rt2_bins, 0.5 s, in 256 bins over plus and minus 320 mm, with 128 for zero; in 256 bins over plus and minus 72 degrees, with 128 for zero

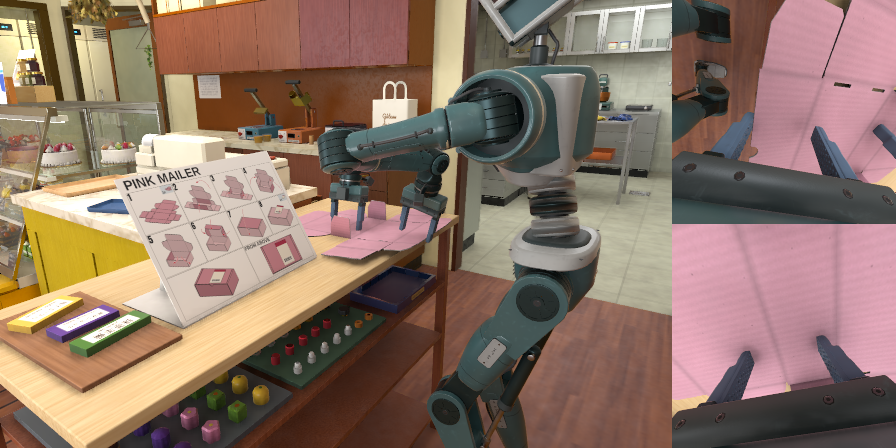R 523 38 16, 0 17 -99, -100 -2 0, 80. L 288 45 36, 25 -10 -96, 97 0 25, 72. Base. Camera -246 1150 430, 56 -77 -29, -81 -58 -2

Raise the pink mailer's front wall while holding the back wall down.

0 128 128 128 128 128 128 69 146 129 144 128 128 128 92 128 128 128
